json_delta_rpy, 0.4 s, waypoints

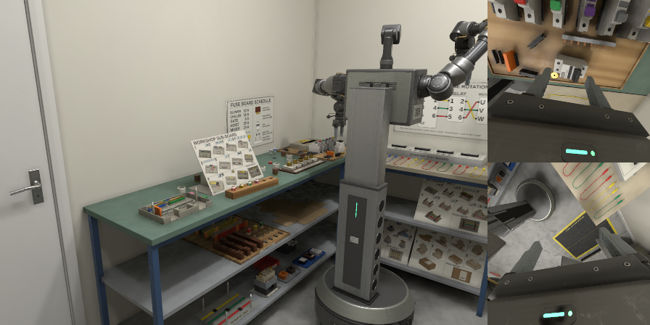R 420 -259 532, 0 0 -100, 90 -44 0, 110. L 542 511 133, 0 0 -100, 100 -5 0, 66. Base. Camera -1885 -793 635, 71 66 -25, 68 -73 -1

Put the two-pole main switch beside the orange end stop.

{"right": {"position": {"x": 0.1, "y": 0.0, "z": 0.0}}, "left": {"position": {"x": 4.9, "y": -10.0, "z": -24.3}}}
